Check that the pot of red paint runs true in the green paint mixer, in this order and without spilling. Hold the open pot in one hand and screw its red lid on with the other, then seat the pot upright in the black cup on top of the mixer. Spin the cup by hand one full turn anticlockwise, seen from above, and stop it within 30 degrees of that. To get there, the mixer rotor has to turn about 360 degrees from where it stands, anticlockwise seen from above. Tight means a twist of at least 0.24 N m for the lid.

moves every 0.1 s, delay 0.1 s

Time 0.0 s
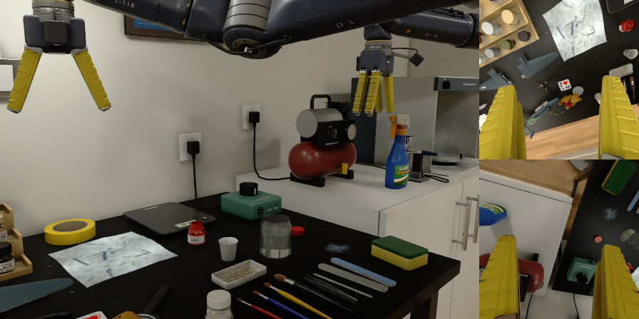C510 R584516505500600500436500423110e669466514 L423509424500600500591500542110e506471431

hold
R499501499499502499500 L498501494497500501500
R497502496498504498496 L495503485491501504497
R494505492496509496500 L490504475484502506500
R492508487493514493496 L486504466478503509497
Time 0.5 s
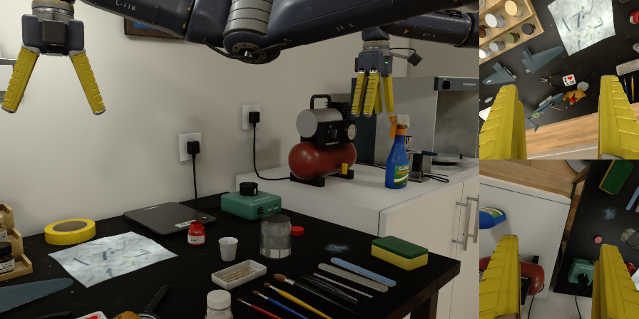C510 R583517504502600498433500426106e668465514 L421510419496599491591507541107e506474430

R489511483489518491500 L483501459473504511500
R487512480487522491496 L481495457468506513500
R486513479486524491500 L481488462465507514500
R485513478485524493496e482511493 L482483471465509515495
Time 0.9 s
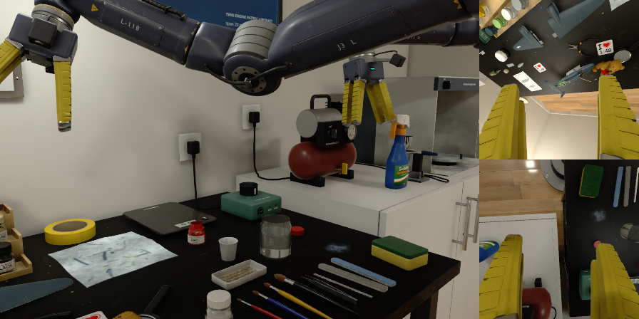C510 R578522496512597479414500449098e659462511 L414509401478584451590537524104e507487427

R485513478484524495500 L483480482465511514500
R485514479483524496495 L486478492465512514497
R484513479483524497500 L489478503466513514500
R484513479483524499496 L491479515466514513497
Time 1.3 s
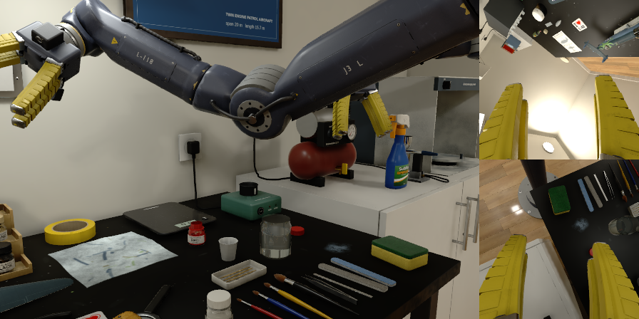C510 R572527488509589455402500480090e653468509 L408501395457549424582556489097e510505420

R485513479483524501500 L495483526466516512500
R485513479483524503496 L498489536466518511497
R484513479483524504500 L503496545467519510500
R484513480483524506495 L509504552468520509497
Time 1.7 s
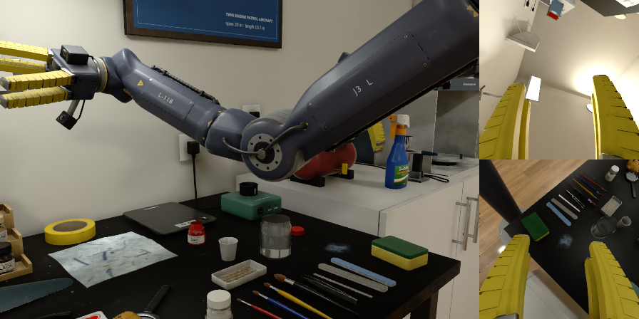C510 R565532478489574434401500516083e657480508 L405493405434500425564552444091e515521411

R484512480484524508500 L515514558469521508500
R484512480485525509496 L520524561469522507497
R484513480486525510500 L523528563470522506500
R484513480487525511495 L525528564471522504497
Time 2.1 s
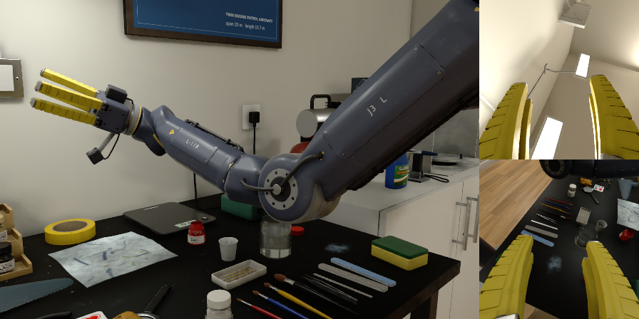C510 R557539468454552428416501555075e669499506 L412500433416459463533517407086e522536398

R484512480488525513500 L526524565472522504500
R484512481489525515495 L527520567472522504497
R484512481490525516500 L528515569472521504500
R485512481491525516497e519555456 L529511568472520505496
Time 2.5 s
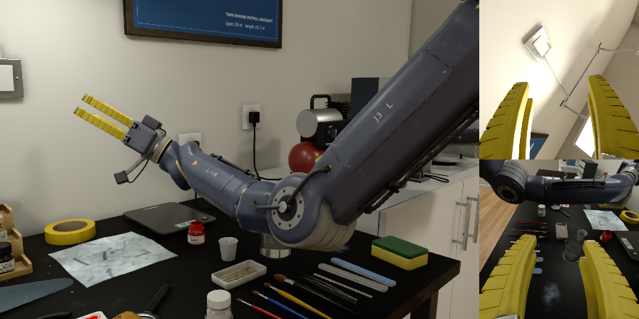C510 R550545459422528444441500581066e681520496 L423510463415449511502476403081e525543388

R487511482493523516500e513552452 L531507568472520506500
R488508484495521515500e508545452 L532503568471521508497
R491506488497516511500e503535459 L534500566471520510500
R494504491499511508500e501525467 L535499561471519512497
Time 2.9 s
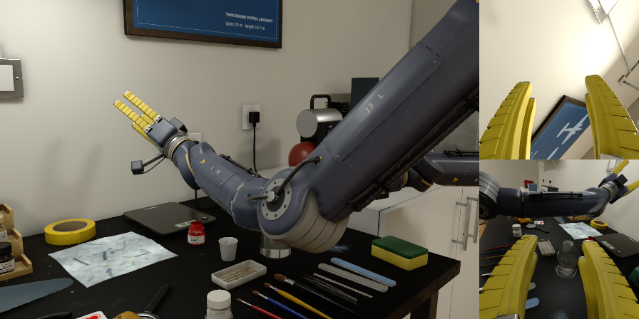C510 R544549452405506470470501595064e686541477 L437513493429455555481437424075e522541385

R497502497500507505500e501514480 L536500556472519513500
R499501499500503502497e501506491 L538505549472520514497
R500500500500501500497e501501498 L540510542472520515500
R501500500500500500497e500500500 L540514535472519516496
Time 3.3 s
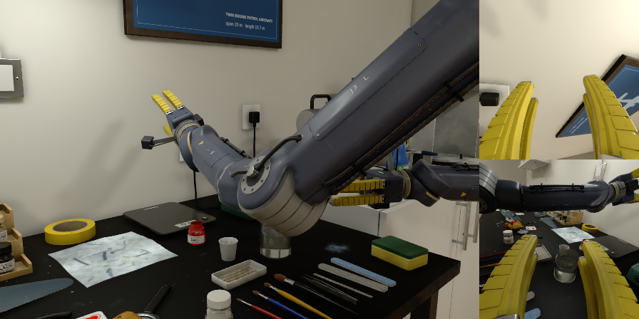C510 R543550450403500478478500597064e687548468 L453515516456474586481409463071e515535386

L540518527473519517500
R500500500 L538523518473520518497
L535527509473520518500e458449494
L531530500473519518496e469457497
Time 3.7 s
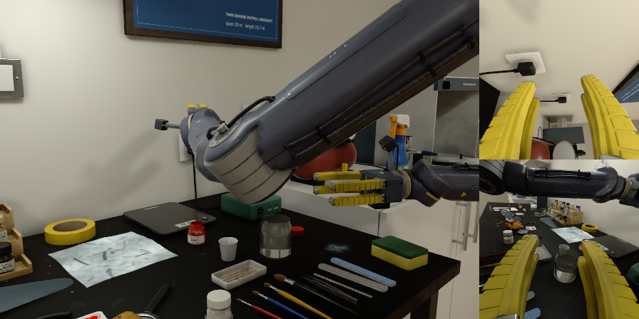C510 R543550450403500478478500597061e687548468 L468523527482501598499400500065e503523386

L530531493473520519500e477465499
L525531485474521519497
L520531478474521518500
L516531472474521518497
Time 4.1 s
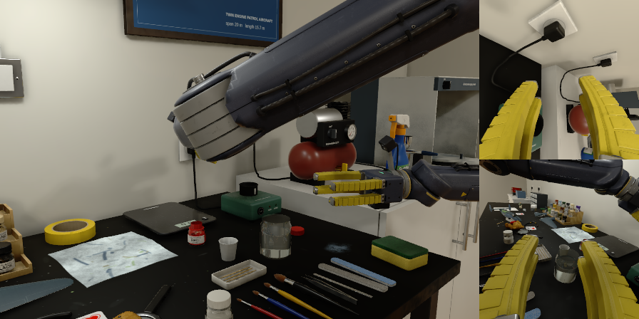C510 R543550450403500478478500597061e687548468 L481538524504537593531411534060e493508385

L510530466474522518500
L504528461474522518496
L499524456474522517500
L493521451474522517497
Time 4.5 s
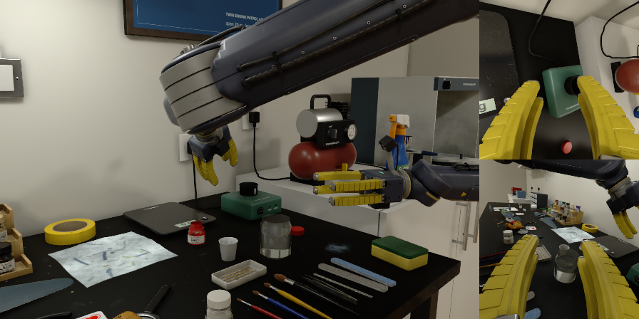C510 R543550450403500478478500597061e687548468 L486554507515576564569446548054e489500385

L488517447474522516500
L484513444474522515497
L480507446476521514500
L479502451478519511500
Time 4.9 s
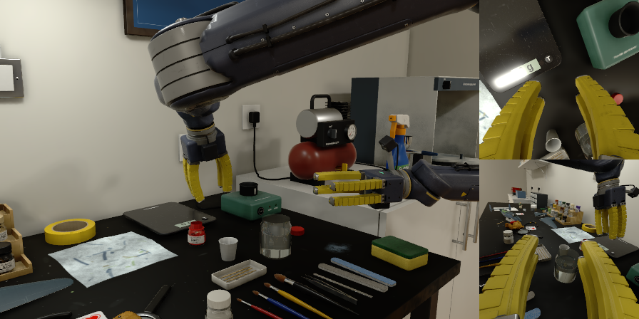C510 R543550450403500478478500597061e687548468 L481562483509596526592481536050e485492383

L482499460481514509500
L486497473486506506500
L491496485492502503500
L496497495497501501497
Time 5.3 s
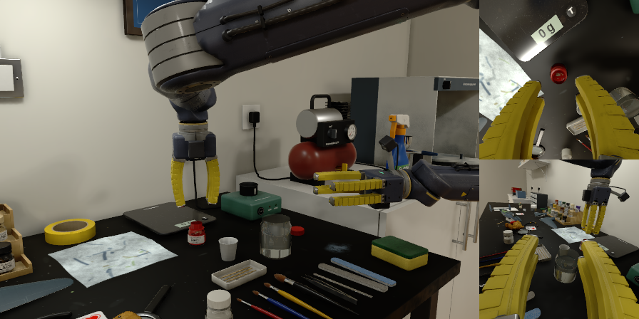C510 R543550450403500478478500597061e687548468 L474562467501600502597499523050e484487382

hold
L500499501
hold
L500500500
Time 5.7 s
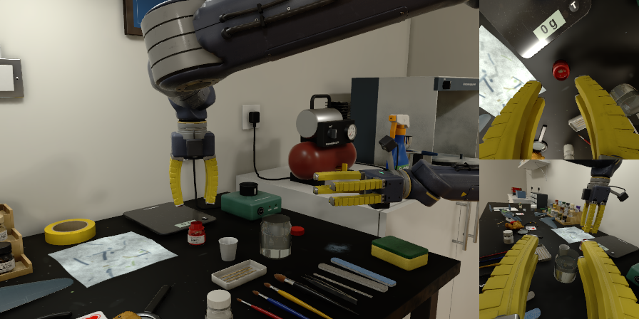C510 R543550450403500478478500597061e687548468 L474561467500600500598500522049e483486382

hold
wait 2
L500503500
L501508501
L502514502
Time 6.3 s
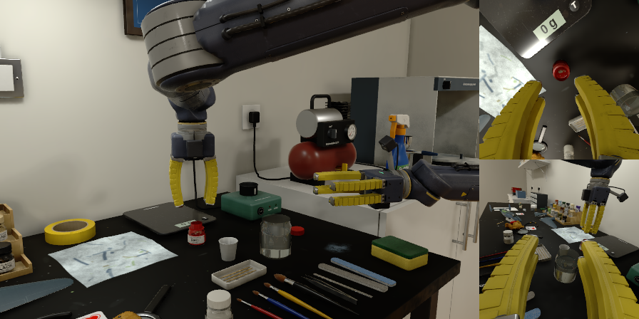C510 R543550450403500478478500597061e687548468 L474562467500600500598500522048e483486382

L502518502
L502521501
L501522501
L500518501
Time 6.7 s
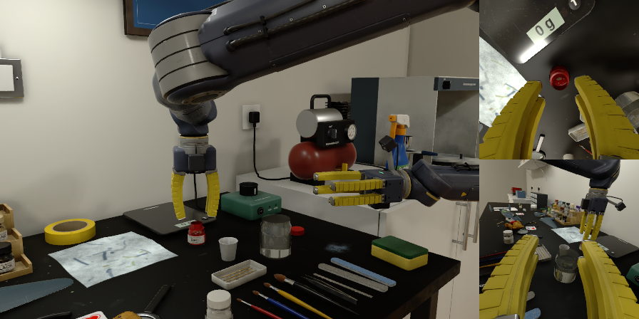C510 R543550450403500478478500597061e687548468 L474571467500600500598500522048e485490384

L501514501
L500509500
L500505500
L500502500
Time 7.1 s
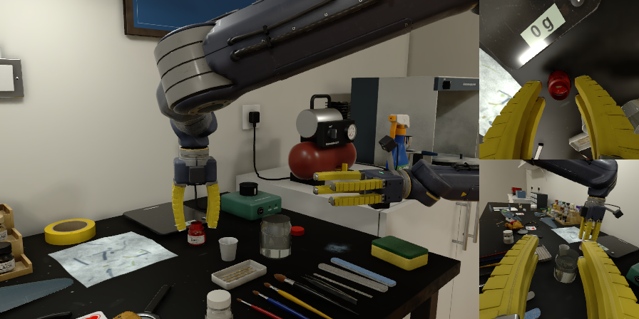C510 R543550450403500478478500597061e687548468 L474576467500600500598500522048e487493385

hold
L500500500500500500460
L500500500500500500460
L500500500500500500460
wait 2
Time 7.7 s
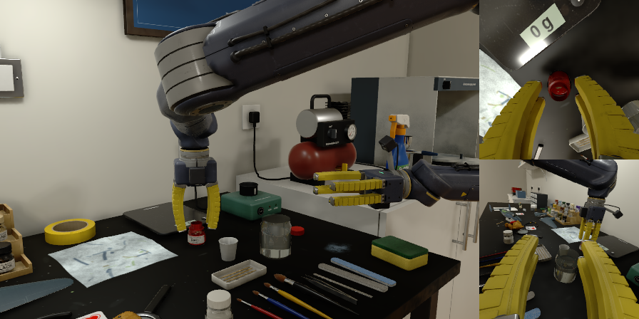C510 R543550450403500478478500597061e687548468 L475576468500600500598500522048e487494385

L500500500500500500460
hold
hold
hold
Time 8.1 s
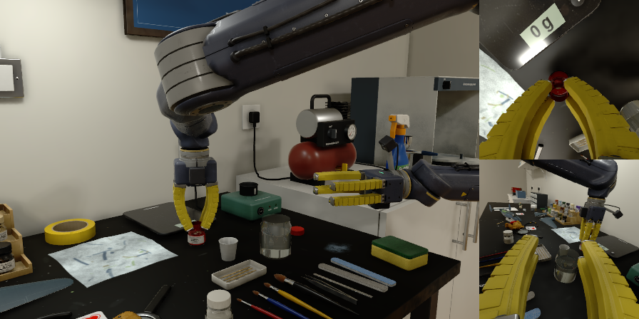C510 R543550450403500478478500597061e687548468 L475576468500600500598500522015e487494385

hold
hold
hold
L500497500
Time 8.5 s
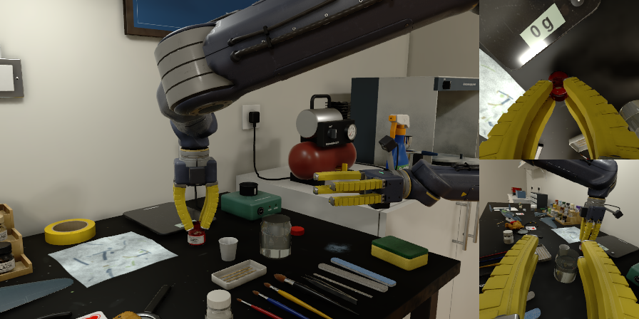C510 R543550450403500478478500597061e687548468 L475576468500600500598500522013e487494385

L500493500
L500485500
L500479500
L500474500
